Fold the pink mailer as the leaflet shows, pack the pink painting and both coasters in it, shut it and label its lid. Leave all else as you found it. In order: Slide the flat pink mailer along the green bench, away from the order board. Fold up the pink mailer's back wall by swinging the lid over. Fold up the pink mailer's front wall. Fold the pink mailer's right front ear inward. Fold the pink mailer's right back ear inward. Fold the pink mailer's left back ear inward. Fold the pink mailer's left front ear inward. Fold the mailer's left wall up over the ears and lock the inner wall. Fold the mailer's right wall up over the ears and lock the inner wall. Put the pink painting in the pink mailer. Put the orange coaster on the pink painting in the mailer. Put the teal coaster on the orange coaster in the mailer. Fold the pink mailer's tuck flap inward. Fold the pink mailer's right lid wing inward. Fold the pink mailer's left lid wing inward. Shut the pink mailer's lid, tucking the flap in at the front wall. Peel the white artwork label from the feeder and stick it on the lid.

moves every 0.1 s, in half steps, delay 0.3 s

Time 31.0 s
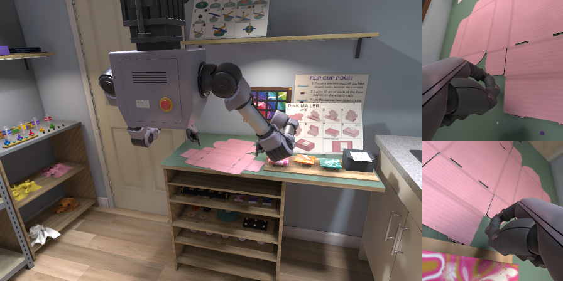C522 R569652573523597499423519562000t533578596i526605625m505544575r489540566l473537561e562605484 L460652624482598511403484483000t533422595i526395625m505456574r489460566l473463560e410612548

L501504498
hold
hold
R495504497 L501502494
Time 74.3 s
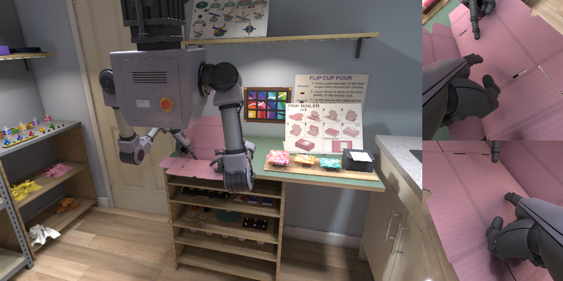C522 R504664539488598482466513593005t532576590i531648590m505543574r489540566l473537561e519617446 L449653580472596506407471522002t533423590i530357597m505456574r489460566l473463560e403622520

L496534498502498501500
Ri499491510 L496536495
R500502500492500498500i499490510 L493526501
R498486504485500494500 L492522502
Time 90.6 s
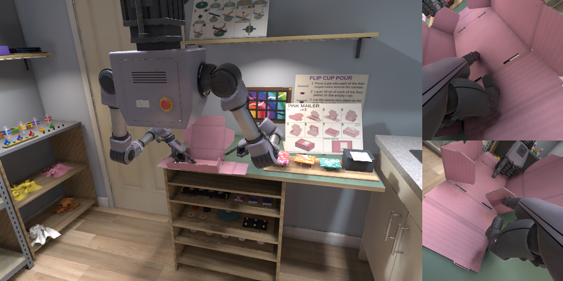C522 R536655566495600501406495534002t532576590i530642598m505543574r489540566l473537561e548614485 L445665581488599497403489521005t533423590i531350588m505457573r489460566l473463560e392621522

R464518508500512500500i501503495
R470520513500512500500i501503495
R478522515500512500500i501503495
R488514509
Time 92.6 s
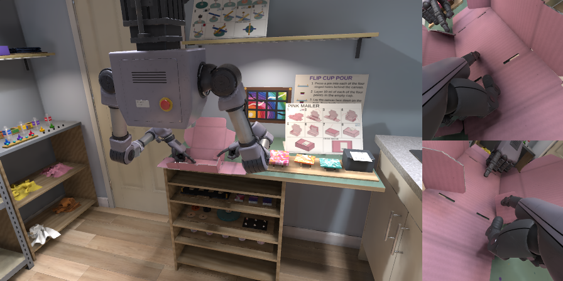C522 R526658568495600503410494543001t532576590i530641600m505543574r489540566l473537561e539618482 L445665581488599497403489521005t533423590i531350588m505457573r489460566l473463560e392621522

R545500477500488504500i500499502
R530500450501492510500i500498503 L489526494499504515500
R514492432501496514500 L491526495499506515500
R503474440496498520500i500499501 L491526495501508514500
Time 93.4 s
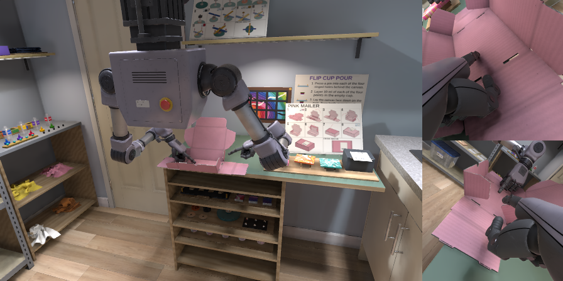C522 R540651554481598501406482528003t532576590i530643597m505543574r489540566l473537561e555610474 L445665582487599497404488525005t533423590i531350588m505457573r489460566l473463560e393621523

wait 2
Rt504492510i499495506m500496501r500498503l500498503
Rt508488515i499496505m500501506r500501507l500501506
Rt508490513i499496505m500503508r500501507l500501506
Rt509494507i500496505m500503508r500502507l500502506
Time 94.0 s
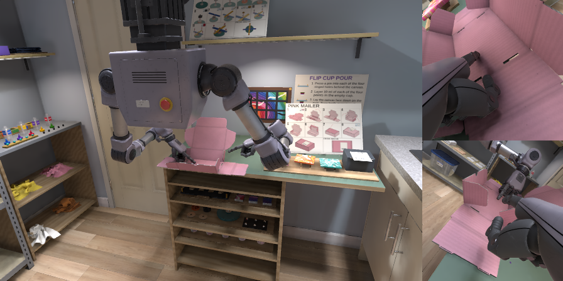C522 R540649553478598499406479528003t532575591i530643597m505543575r489540566l473537561e556610474 L445665582487599497404488525005t533423590i531350588m505457573r489460566l473463560e393621523

Rt508497502i499494506m500504508r500503507l500502506
Rt508499501i499492507m500504508r500503507l500503506
Rt508500499i499493506m500505508r500504507l499503506
Rt508500498i499493506m500505507r500504507l499504506
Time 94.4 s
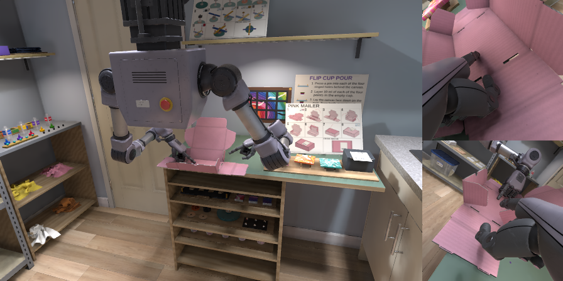C522 R540649553478598499406479528012t542564606i529637605m505545584r489541575l473538569e556610474 L445665582487599497404488525005t533423590i531350588m505457573r489460566l473463560e393621523

Rt508500498i499494505m500506507r500505507l499504506
Rt508501497i499491506m500507507r500505507l499504506
Rt507501497i499491506m500507507r500506507l499505506
Rt507501496m500508506r500506507l499505506
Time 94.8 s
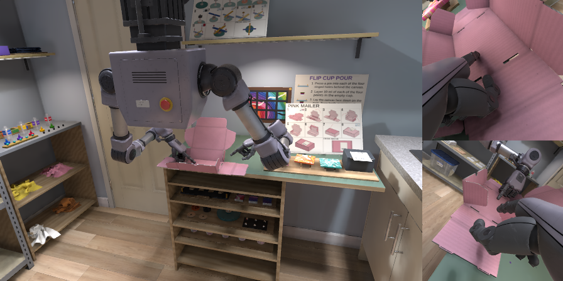C522 R540649553478598499406479528011t553563604i528628612m505551594r489546585l472542577e556610474 L445665582487599497404488525005t533423590i531350588m505457573r489460566l473463560e393621523

R497500496t507502495m500508506r500507506l499506505
R480490491501502503500t506502495m500509506r499507506l499506505
R462480486501504503500t506502495m500506505r499508506l499507505
R452478483501504503500t506502494m500504504r499508505l499507504
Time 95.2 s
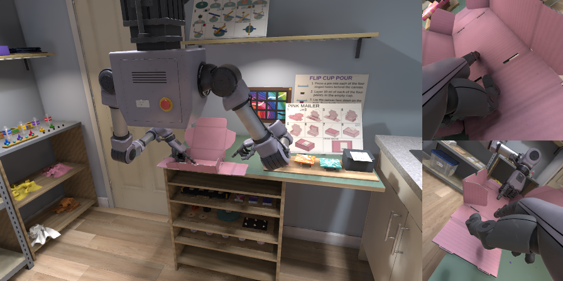C522 R540649553478598499406479528010t562564600i527618619m505560603r488553594l471548585e556610474 L445665582487599497404488525005t533423590i531350588m505457573r489460566l473463560e393621523

R450478484500504504500t505503494m500503504r500507505l499506504
R448484487t504503494m500503504r500504504l499504503
R447490489501502503500t503503494m500503504r500503504l500502503
R446498491m500503503r500502503l500502503
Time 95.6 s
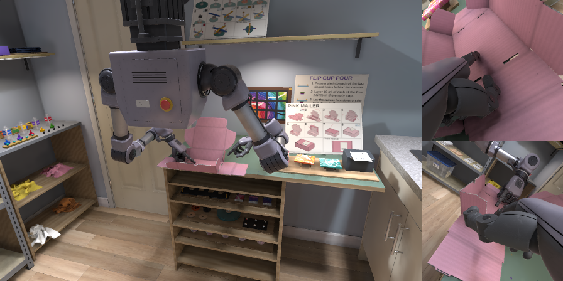C522 R532645550477597500407478530011t571567593i527617619m505568609r487563601l470557591e554611470 L445665582487599497404488525005t533423590i531350588m505457573r489460566l473463560e393621523

R446504491m500503503r500503503l500502503
R445506493m500503503r500503503l500502503
R444506494m500502503r500503503l500503503
R442506493t502499500m500502503r500502503
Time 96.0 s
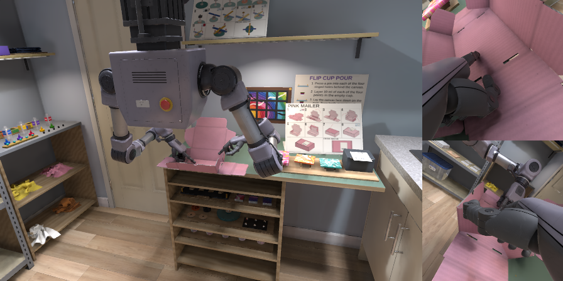C522 R520643549475597501408476531010t574570586i527617619m505572614r487567607l469560595e548613467 L445665582487599497404488525005t533423590i531350588m505457573r489460566l473463560e393621523

R444508494t503499501m500503503r500502503l499503502
R444508494m500503503r500502503l499503502
R447506494m500503503r500503503l499503502
R467504493m500503503r500503503l500502502
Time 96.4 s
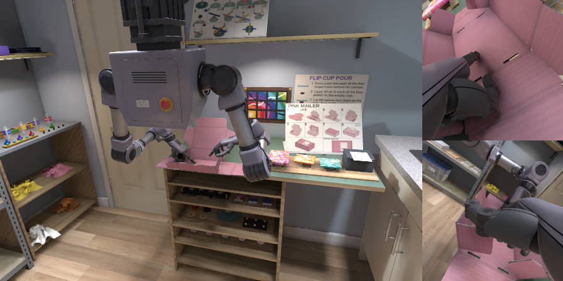C522 R508644548475597501408476531011t575570586i527617619m505575619r487571611l468563599e538618466 L445665582487599497404488525005t533423590i531350588m505457573r489460566l473463560e393621523

Rm500503503r500503503l500502502
Rm500504502r500503503l500503502
R501500498m500504502r500504502l499503502
Rr500504502l499503502
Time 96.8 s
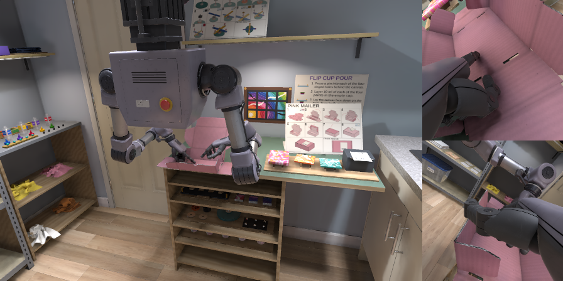C522 R499645547475597501408476531014t577570587i527617619m505580623r487575615l468567602e528620466 L445665582487599497404488525005t533423590i531350588m505457573r489460566l473463560e393621523

Rr500504502l499503502
Rr500503502l499503501
Rr500504502l499504501
Rr500504502l499504501
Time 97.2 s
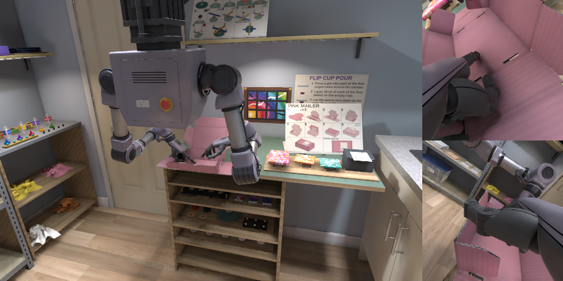C522 R500645547475597501408476531016t577569587i527617619m505584625r486580618l467572605e528620466 L445665582487599497404488525005t533423590i531350588m505457573r489460566l473463560e393621523

Rr500504502
Rr500503501l499503501
Rl499503501
Rt499500500l499503501
Rl499503501
Rl499503500
Rt499501499l499504500
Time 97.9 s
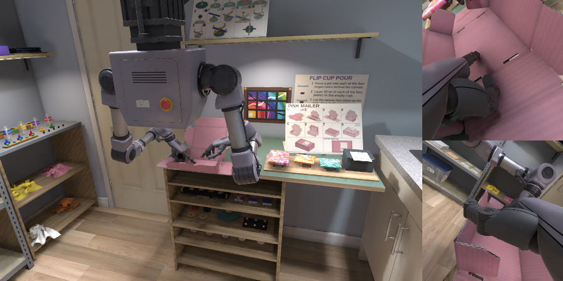C522 R500645547475597501408476531016t577569587i527617619m505584625r486587621l465580607e528620466 L445665582487599497404488525005t533423590i531350588m505457573r489460566l473463560e393621523

Rl499504500
Rt499500499
Rt499500499l499503500
Rt501500500l499503500
Rt501500501l499503500
Rl499503500
Rl499503500
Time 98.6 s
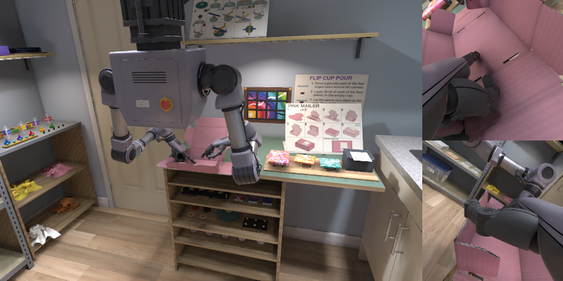C522 R500645547475597501408476531016t575570586i527617619m505584625r486587621l463588607e528620466 L445665582487599497404488525005t533423590i531350588m505457573r489460566l473463560e393621523

Rl499504499
Rl499504499
Rl499504499
Rl499503499
Rl499504498
Rt499500499l499504498
hold
Rl500501500
R500502496500498500500t499500500l500501500
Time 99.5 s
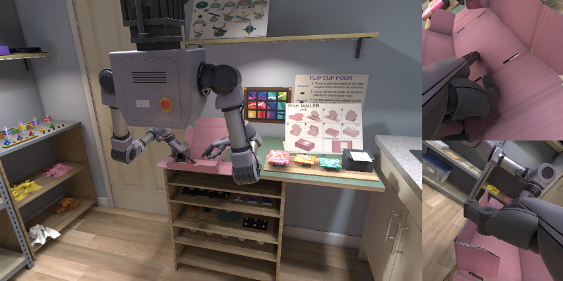C522 R500645547475597501408476531016t576570587i527617619m505584625r486587621l461597605e528620466 L445665582487599497404488525005t533423590i531350588m505457573r489460566l473463560e393621523

R499512490501484498500t501500500l500502499
R500522484504474497500t501500501
R499534486504476497500
R500542488501484498500
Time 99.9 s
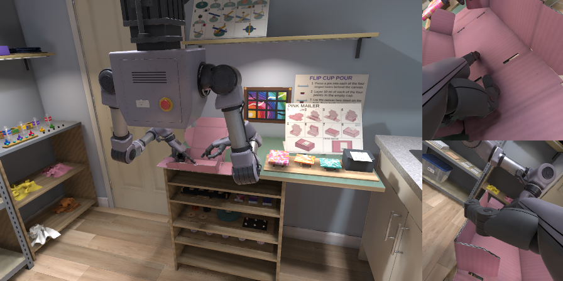C522 R500645547475597501408476531016t575570586i527617619m505584625r486587621l461600604e528620466 L445665582487599497404488525005t533423590i531350588m505457573r489460566l473463560e393621523

R500546496t501500500
R503544504
R505528516500498500500
R508514527t499500500
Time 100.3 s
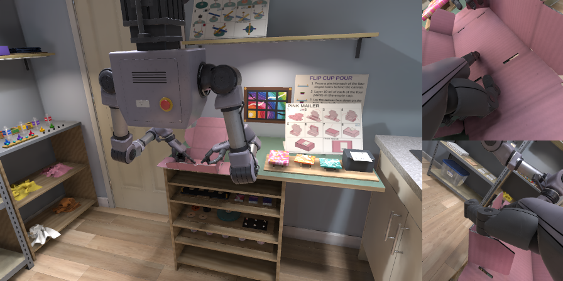C522 R499652544477597499404477515016t576570587i527617619m505584625r486587621l460601604e526621468 L445665582487599497404488525005t533423590i531350588m505457573r489460566l473463560e393621523

R511506531
R510506528t502495501
R507504517t505491501
R502502505t505490501
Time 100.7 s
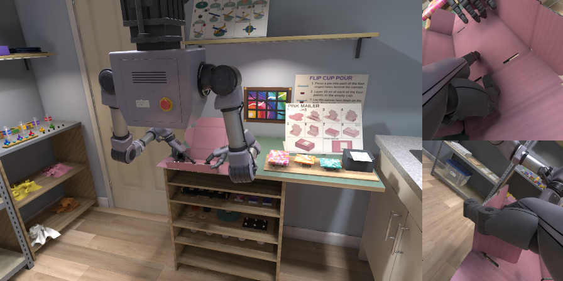C522 R501658548476597498404477513016t577570586i527617619m505584625r486587621l460601604e525621472 L445665582487599497404488525005t533423590i531350588m505457573r489460566l473463560e393621523

Rt505490501
Rt499502500
Rt496507499
Rt494509498
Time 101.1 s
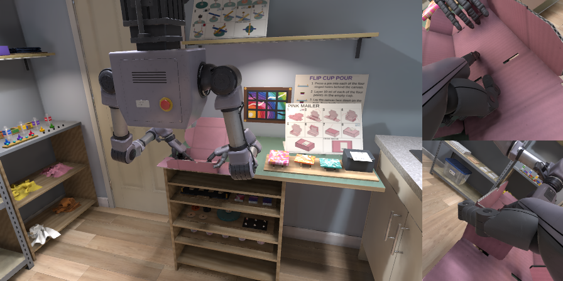C522 R502659552477597498404477513024t581562587i527617619m505584625r486587621l460601604e526621476 L445665582487599497404488526005t533423590i531350588m505457573r489460566l473463560e393621523

R499502502t490513497
R500504509t487516496
R501510510t485517496
R499518506t486514497 L490524493
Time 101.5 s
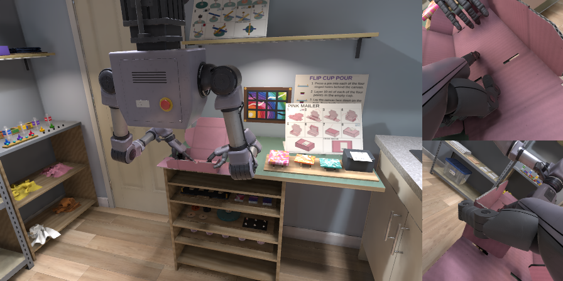C522 R502659552477597499404477513023t581563587i527617619m505584625r486587621l460601604e526621476 L445665582487599497404488526005t533423590i531350588m505457573r489460566l473463560e393621523

R496518503t488509499 L496512491503500515500
R495516502497504496500t492503502m500497502 L500494491509498516500
R495516502t494498505m500495503 L505476491512496516500
Rt497493506m500494503 L508464493512496516500i499509511
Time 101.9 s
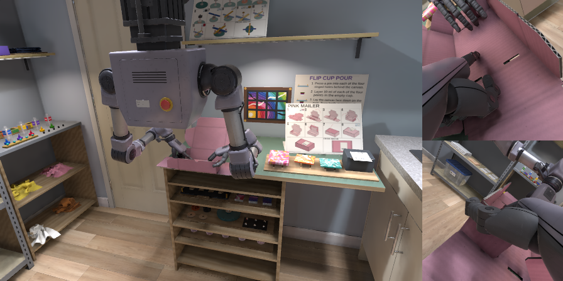C522 R503660553475597499404475512014t576573584i527617619m505586624r486587621l460601604e526621478 L445665582487599497404488526005t533423590i531350588m505457573r489460566l473463560e393620523

Rt499490506 L504454497509498512500i499509510
Rt501490505m500494502 L497448501
L472460510501502498500i500499498
Rt498506496m500501499 L444484519499506490500i501495495
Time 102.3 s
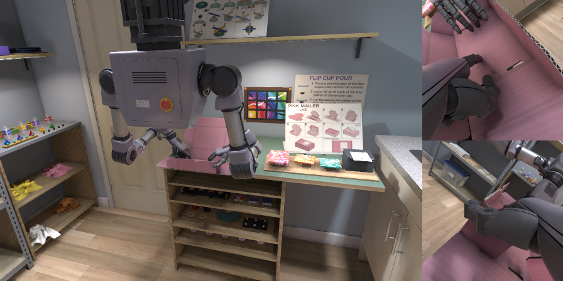C522 R502660554474597499404474513017t575569587i527617619m505585626r486587621l460601604e526621478 L446661581481598502404481522002t533423590i530357597m505456574r489460566l473463560e395621521

Rt496513492m500502498 L420500529494508485500
Rt493515492m500502498 L415508535493510483500i500498497
Rt491514492m500499501 L421512548494512481500
Rt491511495m500494503 L433514559496514482500
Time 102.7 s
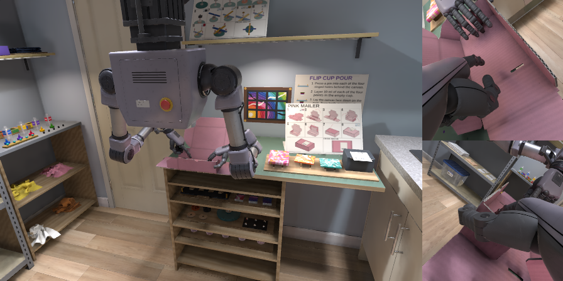C522 R502660554474597499404474513023t576563589i527617619m505584626r486587621l460601604e526621478 L440653583483598505404482523001t533423590i530359600m505456574r489460566l473463560e388620524

Rt492506498m500494503 L452514572495516484500
Rt494501502m500494503 L462514582494518485500
L478514591496514491500
L497514589498508495500
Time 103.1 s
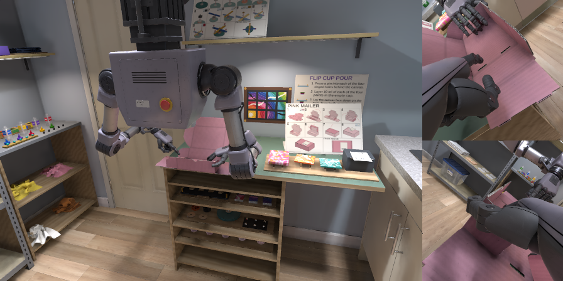C522 R502661554474597501404475513014t575575581i527617619m505591623r486587621l460601604e526621477 L425655593496600501405496532001t533423590i530357597m505456574r489460566l473463560e373613533

L525518575
L551524557
L548522533
L523510512
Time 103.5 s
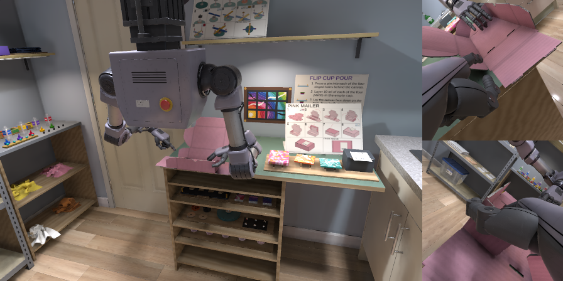C522 R502660554475597501404475513016t574573584i527617619m505590624r486587621l460601604e526621477 L420658611505600497409506541001t533423590i530357597m505456574r489460566l473463560e379607551

hold
hold
L512510482
L521518466
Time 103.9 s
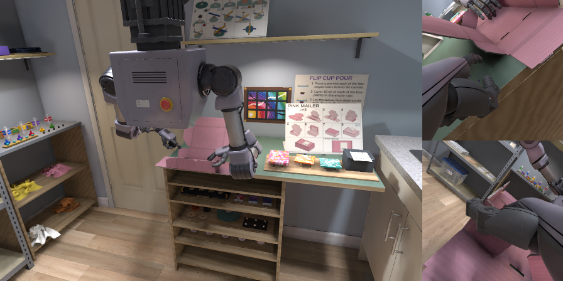C522 R502660554475597501404475514016t573573584i527617619m505590625r486587621l460601604e526621477 L428661620505600497409506542001t533423590i530357597m505456574r489460566l473463560e388604559

L509508459500496500500
L486486463500492500500
L478476461500488500500
L485476456498488499500i500502503
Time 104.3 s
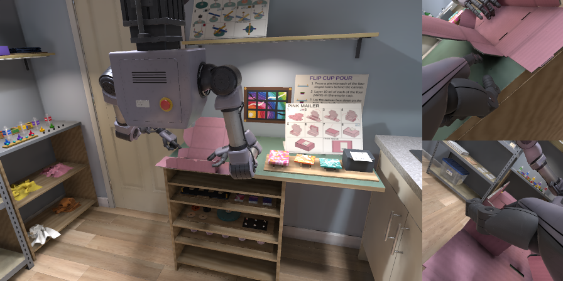C522 R502660554474597501404475513016t573573584i527617619m505590625r486587621l460601604e526621477 L430663616505600498409505542001t533423590i530357597m505456574r489460566l473463560e389606556

L494478456498488499500i500504505
L503478456498486499500i500504505
L512482457498488499500i500501501
L519486456498488499500i501496496
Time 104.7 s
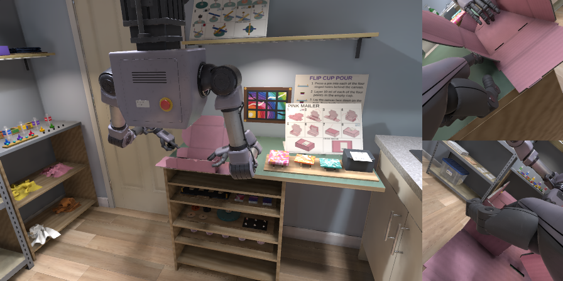C522 R502660554474597501404474514016t573573584i527617619m505590625r486587621l460601604e526621477 L428659608505600499406505535001t533423590i530358598m505456574r489460566l473463560e381610546

L526492460500488500500i501491489
L530498466500488500500i501491489
L534502471499488497500i501491489
L534506475499486497500
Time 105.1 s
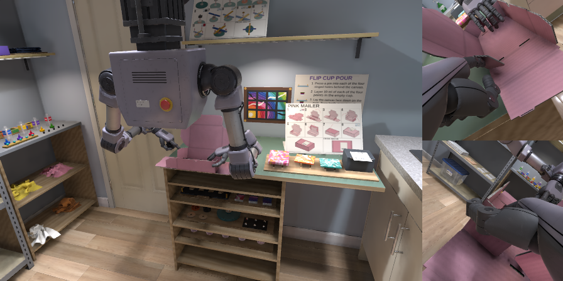C522 R502660554474597501404474513016t573573584i527617619m505590625r486587621l460601604e526621477 L430655599505600499403505525000t533423590i530363603m505456574r489460566l473463560e376613537

L535512482500486500500i500498498
L535518490500488500500i500503504
L533522498500488500500i499508509
L529522502500488500500i499509511
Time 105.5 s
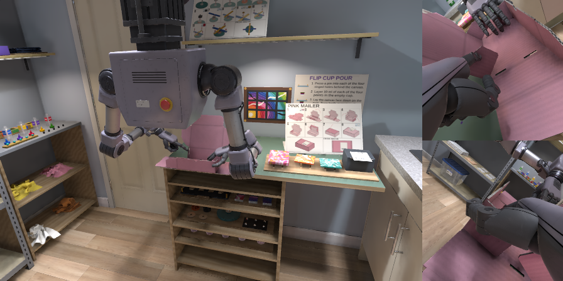C522 R502660554474597501404474513016t573573584i527617619m505590625r486587621l460601604e526621477 L437655593505600499401506515004t533423590i531352591m505456574r489460566l473463560e378616530

L514514503i499508509
L504506500
Li500501500
Li501495494
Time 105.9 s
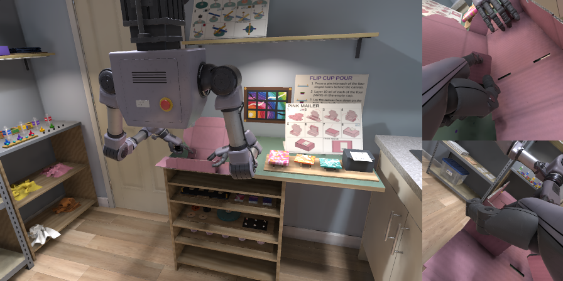C522 R502660554474597501404474514016t573573584i527617619m505590625r486587621l460601604e526621477 L444659592505600500400505506001t533423590i530359599m505456574r489460566l473463560e384618526

Li501492491
Li501491489
Li501492490
Li501495493
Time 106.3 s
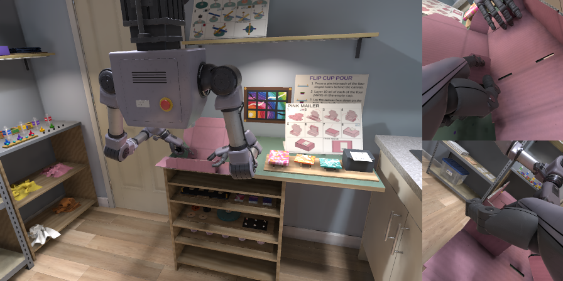C522 R502660554474597501404474514016t573573584i527617619m505590625r486587621l460601604e526621477 L445660592506600500400506506000t533423590i530361601m505456574r489460566l473463560e385618526

Li500500501
Li499507509
L496496500i499509511
L471484503499510502500i499509511
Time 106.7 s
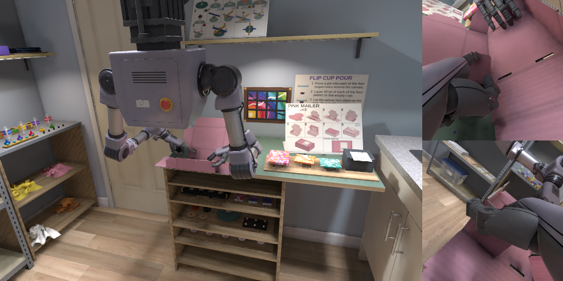C522 R502660554474597501404474513016t573573584i527617619m505590625r486587621l460601604e526621477 L445660592505600500400505506005t533423590i531351589m505456574r489460566l473463560e385618526

L446474507499520502500i499510510
L437476523500524500500i499506505
L442490539500524500500i500498498
L468510562499526497500i501493493
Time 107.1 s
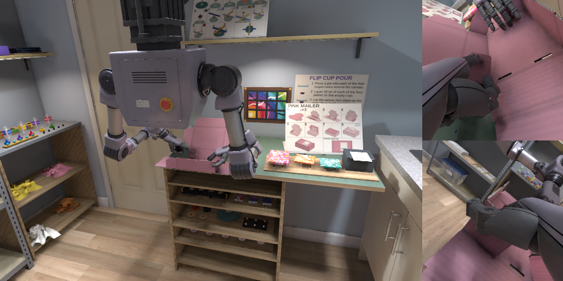C522 R502660554474597501404474514016t573573584i527617619m505590625r486587621l460601604e526621477 L442658592505600499401505509001t533423590i530359600m505456574r489460566l473463560e383618527

L496528575497530494500i501493493
L520536581497532494500
L533534573499528497500
L553522536502518501500
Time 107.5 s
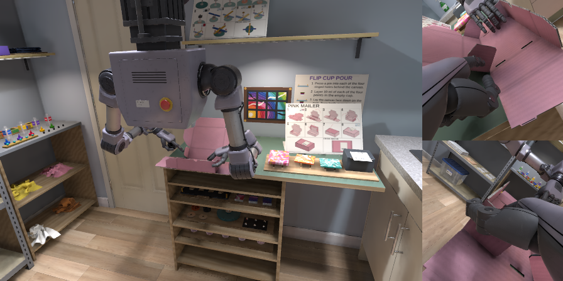C522 R502660554474597501404474514016t573573584i527617619m505590625r486587621l460601604e526621477 L431656600506600498404506527000t533423590i530361601m505456574r489460566l473463560e379613538

L562508495
L542496468497500496500
R498514495493500496500 L512486461493500487500
R499518493492504502500 L495486459493500487500i500499499
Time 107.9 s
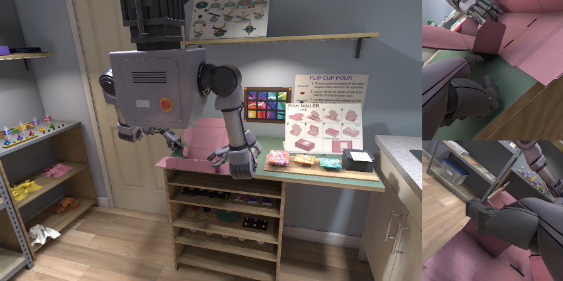C522 R502660554474597501404475513016t573573584i527617619m505590625r486587621l460601604e526621477 L439662614509599495411510545002t533423590i530357597m505456574r489460566l473463560e393607556

R499520493492508511500 L491488466i500499498
R499522490490510515500 L494492478i500498497
R498522492489510517500 Li501497496
R498522492489512517500 Li501496495
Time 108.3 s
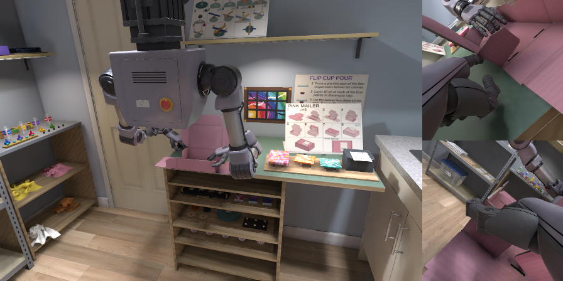C522 R502661554472596500405472515016t573573584i527617619m505590625r486587621l460601604e526621477 L444660607515599493412516545001t533423590i530357598m505456574r489460566l473463560e394610551

R498520492491510516500t504496502 L495500502
R497518494493506508500t505494502l500502499 L473502512i500498498
R496516495493502501500t505492502l499503498 L446502520500498500500i500501502
Rt502493502 L430500498501490503500i500503503
